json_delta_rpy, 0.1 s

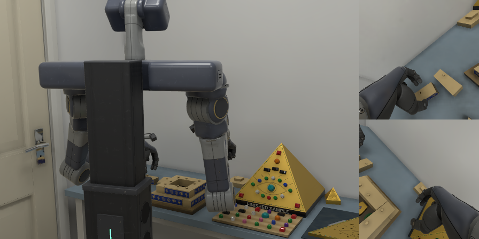R 442 -172 931, 0 0 -100, 100 -1 0, 42, tips 15 18 124, 24 75 125, 6 75 125, -10 41 66, -22 39 59. L 541 170 869, 0 0 -100, -97 25 0, 44, tips 15 -17 124, 23 -76 125, 7 -76 126, -10 -40 66, -21 -39 60. Base. Camera -1164 -520 1423, 94 30 -18, 30 -95 -2

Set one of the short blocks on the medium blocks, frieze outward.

{"left": {"position": {"x": 1.7, "y": 1.9, "z": -2.7}}}
